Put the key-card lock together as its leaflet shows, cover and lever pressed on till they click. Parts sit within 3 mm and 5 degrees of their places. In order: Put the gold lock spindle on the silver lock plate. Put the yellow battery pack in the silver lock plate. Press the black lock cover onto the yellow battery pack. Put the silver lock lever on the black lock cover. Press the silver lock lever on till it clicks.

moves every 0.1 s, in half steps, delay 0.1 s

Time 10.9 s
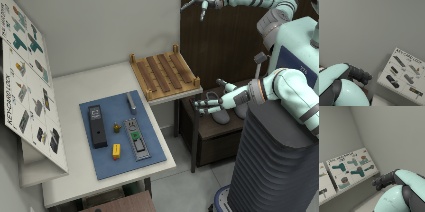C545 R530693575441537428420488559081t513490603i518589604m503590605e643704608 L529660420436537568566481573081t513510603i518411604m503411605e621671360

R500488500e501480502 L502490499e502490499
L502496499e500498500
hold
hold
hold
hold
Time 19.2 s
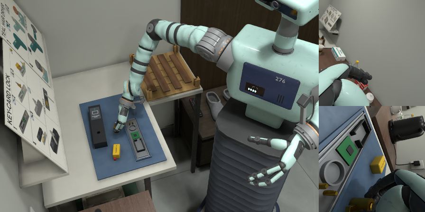C545 R443803514451587502495500400020t513522604i517553606m503554605e494702562 L547659364410537522515481597081t513510603i518411604m503411605e658667364

R504486502500496500500
R507478502500490500500
R515476504500480500500
R521474505500470500500
R525478507500464500500
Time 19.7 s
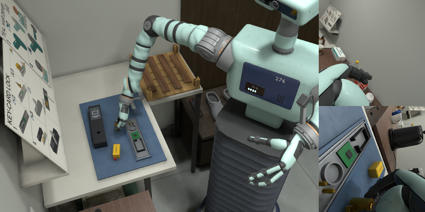C545 R445799515451587496507500400020t513522604i517553606m503554605e491697560 L547659364410537522515481597081t513510603i518411604m503411605e658667364

R525482507500464500500
R522484506500464500500
R522486506500464500500
R523488508500466500500
R523488508500466500500
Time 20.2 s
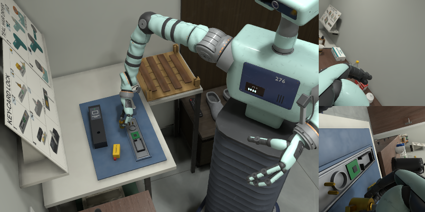C545 R451796516455587480540500409020t513522604i517553606m503554605e486690556 L547659364410537522515481597081t513510603i518411604m503411605e658667364

R522490506500464500500
R522492506502464499500
R522492506502466499500
R522494506500466500500
R522498506500464500500
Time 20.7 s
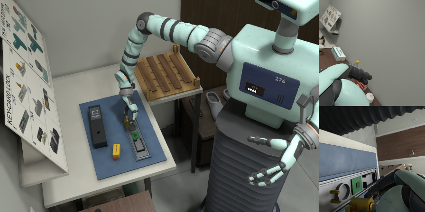C545 R457795518465588467569500427020t513522604i517553606m503554605e484689554 L547659364410537522515481597081t513510603i518411604m503411605e658667364

R521500505500466500500
R518506504500474500500
R512510503501480502500
R508504501
R506498501500498500500
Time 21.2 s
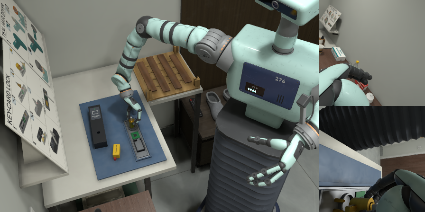C545 R461797518474588459585500447020t513522604i517553606m503554605e483693552 L547659364410537522515481597081t513510603i518411604m503411605e658667364

hold
hold
R502498499503500498500
R502502499508500494500
R502506499
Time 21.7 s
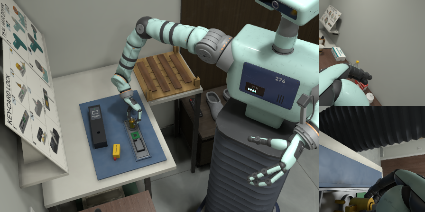C545 R461798518476589460585499447020t513522604i517553606m503554605e483693552 L547659364410537522515481597081t513510603i518411604m503411605e658667364

R500508500
R503508500
R506506501
R503504500
R503502500
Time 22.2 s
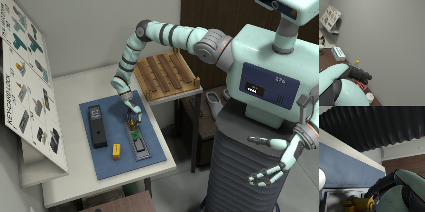C545 R461801518477590462585499447020t513522604i517553606m503554605e483696551 L547659364410537522515481597081t513510603i518411604m503411605e658667364

R503500500
hold
hold
Rt500508498i500494498m501497499
R503496500t501500500i500500501m500499500
Rt500499500i500501500m500501500
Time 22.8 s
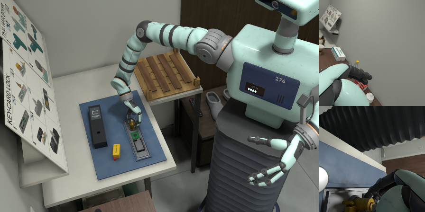C545 R461802518477590462585499447020t512521604i518553606m503554605e483697551 L547659364410537522515481597081t513510603i518411604m503411605e658667364

R503494500t500499500i500502500m500502500
R500484497t500499500i500502500m500503500
R496472491500496500500t500498500i500503500m500503500
R487468472500484500500t500492500i500510500m500509500
R478470454498474501500t500487500i500516499m500513500
